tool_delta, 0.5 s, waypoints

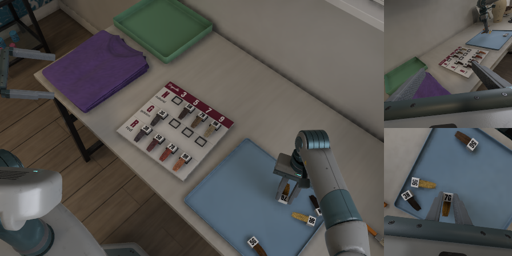R 308 1047 416, -7 98 -18, -93 0 37, 27. L -419 845 724, 92 34 18, 14 14 -98, 128. Base. Camera 1103, 2 84 54, 100 -2 0

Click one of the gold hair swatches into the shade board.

R479580472484500581473 L500500500 B500500500
